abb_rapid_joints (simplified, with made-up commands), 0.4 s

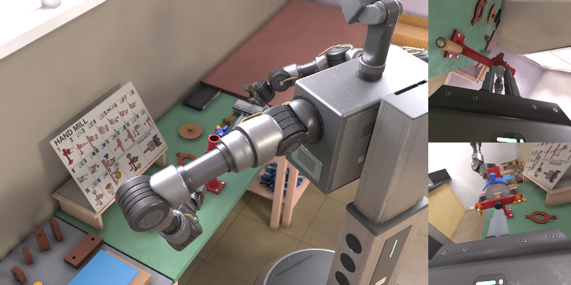R joints 66 11 -98 72 -20 47 -132, 453 124 823, -45 88 -18, 89 46 0, 0. L joints 18 85 -99 121 52 25 -29, 332 351 830, 72 -68 -9, 23 12 97, 20. Torso joints 659. Base. Camera -634 892 1908, 64 -40 -65, -53 -85 0
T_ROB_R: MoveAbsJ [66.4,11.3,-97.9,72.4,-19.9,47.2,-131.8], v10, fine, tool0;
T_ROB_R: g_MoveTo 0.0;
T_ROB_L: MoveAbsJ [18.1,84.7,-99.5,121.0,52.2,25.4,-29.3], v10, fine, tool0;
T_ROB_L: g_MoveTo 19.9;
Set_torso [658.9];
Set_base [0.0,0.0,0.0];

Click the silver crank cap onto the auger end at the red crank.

T_ROB_R: MoveAbsJ [66.3,11.3,-97.8,72.6,-19.9,47.0,-131.8], v10, fine, tool0;
T_ROB_R: g_MoveTo 0.5;
T_ROB_L: MoveAbsJ [18.2,84.5,-99.4,121.2,51.8,25.0,-29.6], v10, fine, tool0;
T_ROB_L: g_MoveTo 9.0;
